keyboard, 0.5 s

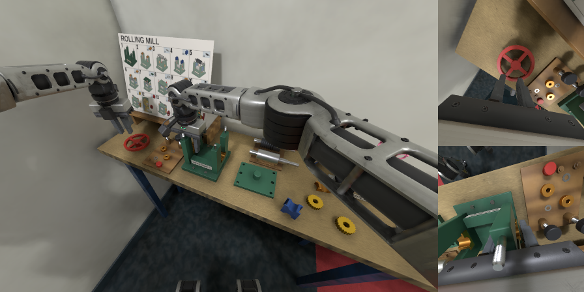R -102 385 390, 0 100 0, -92 0 40, 37. L -363 351 449, 0 100 0, 100 0 1, 24. Base. Camera 1292, 0 70 72, 100 0 0

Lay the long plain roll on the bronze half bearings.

R> r25 x1
